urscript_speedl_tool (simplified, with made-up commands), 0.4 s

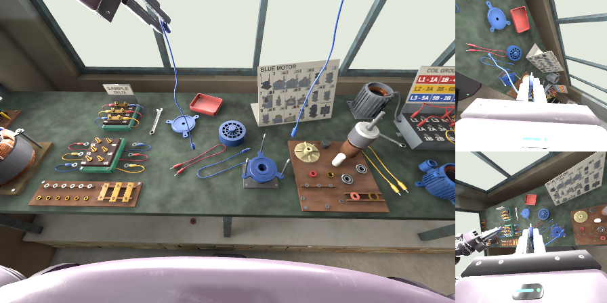R 152 11 359, -37 83 42, 90 44 -8, 9. L -122 144 390, 46 80 40, 54 -60 58, 9. Base. Head 2 55. Camera 589, 0 82 58, 100 0 0

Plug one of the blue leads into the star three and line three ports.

right: speedl(in_tool([0.000, 0.000, 0.000, 0.00, 0.00, 0.00]), a=5)
right: rq_move(255)
left: speedl(in_tool([0.000, 0.000, 0.000, 0.00, 0.00, 0.00]), a=5)
left: rq_move(255)
set_base([0.000, 0.000, 0.000])
set_head([0.00, 0.00])
